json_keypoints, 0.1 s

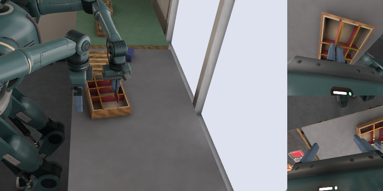R 312 -276 249, 0 0 -100, 0 100 0, 110. L 454 -40 95, -1 5 -100, -99 -15 0, 4. Base. Camera 351 -1081 918, 17 76 -63, 99 -14 10
{"right": {"points": [312.0, -275.6, 369.2, 312.0, -340.6, 249.2, 312.1, -210.6, 249.3]}, "left": {"points": [455.6, -46.5, 215.2, 442.5, -42.0, 95.4, 465.9, -38.4, 95.3]}, "base": [0.0, 0.0, 0.000]}

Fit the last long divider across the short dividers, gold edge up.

{"right": {"points": [312.0, -275.5, 369.3, 312.0, -340.4, 249.2, 312.1, -210.4, 249.3]}, "left": {"points": [455.4, -48.2, 207.1, 444.3, -43.4, 87.2, 464.1, -40.6, 87.2]}, "base": [0.0, 0.1, 0.000]}
